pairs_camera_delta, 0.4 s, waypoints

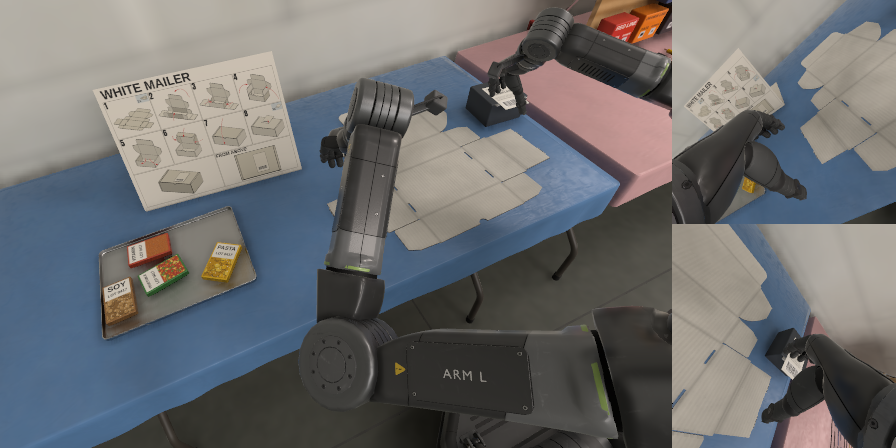R 426 -308 921, 37 58 73, -33 -65 68, 93, tips 15 -7 124, 21 100 125, 4 102 125, -12 102 122, -28 101 104. L 39 -88 683, 6 66 75, 39 67 -63, 94, tips 15 8 124, 21 -100 125, 4 -101 125, -12 -102 122, -28 -101 104. Base. Camera 1454, -6 -63 -77

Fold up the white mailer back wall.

R: position x=+3 y=+50 z=+77 rotation rx=+3.6 ry=+9.5 rz=-2.6 grip=-12 thumb thumb_x=+0 thumb_y=+4 thumb_z=+0 index index_x=+0 index_y=-4 index_z=+0 middle middle_x=+0 middle_y=-4 middle_z=+0 ring ring_x=+0 ring_y=-4 ring_z=+0 little little_x=+0 little_y=-2 little_z=+1 | L: position x=+7 y=-7 z=+119 rotation rx=-5.0 ry=+1.1 rz=+3.3 grip=-17 thumb thumb_x=+0 thumb_y=-8 thumb_z=+0 index index_x=+0 index_y=+5 index_z=+0 middle middle_x=+0 middle_y=+4 middle_z=+0 ring ring_x=+0 ring_y=+4 ring_z=+0 little little_x=+0 little_y=+3 little_z=+2 | base forward=+0 left=+0 turn_left=+0.0
